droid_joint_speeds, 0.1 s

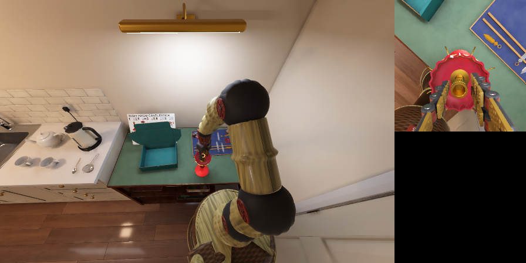R joints 7 2 40 111 0 27 146, 442 -46 257, 0 0 -100, 45 -89 0, 40. Torso joints 414. Base. Camera 47 162 1080, 58 -24 -78, -38 -93 0

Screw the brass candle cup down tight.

[-0.02, -0.01, 0.00, 0.00, -0.07, 0.02, -1.95, 0.69, 0.000, 0.000, 0.000, 0.00]
